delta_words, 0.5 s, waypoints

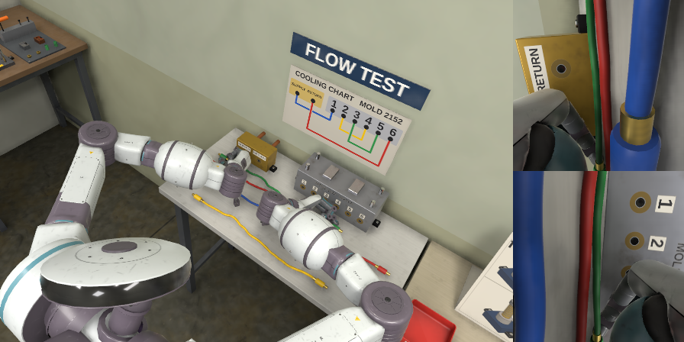R 332 1066 738, 79 49 -38, 47 -7 88, 3, tips 20 42 153, 23 77 156, 8 54 93. L -45 1066 1031, -57 48 67, -73 7 -68, 4, tips 20 -42 153, 23 -78 155, 9 -55 93. Base. Camera 1080, 5 74 67, 100 -7 0

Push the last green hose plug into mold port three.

R right 1 down 1 near 1 tipaway 0 close 3t503520493i504478492m500500495 L left 1 away 1 tipaway 0 close 4t503479493i503521493m500500496 B500500500
